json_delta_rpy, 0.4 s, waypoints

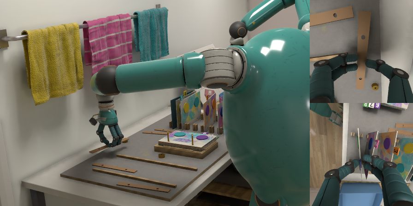R 370 -195 198, 7 6 -100, 85 52 9, 9, tips 0 -13 145, 12 12 146, -12 13 147. L 534 323 48, 0 1 -100, 99 15 0, 15, tips 0 17 130, 12 -15 131, -12 -15 131. Base. Camera -927 1153 655, 78 -57 -26, -60 -80 -7

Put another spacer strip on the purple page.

{"right": {"position": {"x": -0.1, "y": -0.2, "z": -0.2}, "thumb": {"thumb_x": 0.0, "thumb_y": -0.3, "thumb_z": 0.1}, "index": {"index_x": 0.0, "index_y": 0.4, "index_z": 0.1}, "middle": {"middle_x": 0.0, "middle_y": -0.3, "middle_z": -0.4}}, "left": {"position": {"x": -70.0, "y": -60.1, "z": 58.1}, "rotation": {"roll": -0.7, "pitch": 0.3, "yaw": -28.2}, "grip": 0.00, "thumb": {"thumb_x": 0.0, "thumb_y": -6.0, "thumb_z": -3.0}, "index": {"index_x": 0.0, "index_y": 5.0, "index_z": -2.0}, "middle": {"middle_x": 0.0, "middle_y": 5.0, "middle_z": -2.0}}, "base": {"forward": -0.1, "left": -0.2, "turn_left": 0.0}}
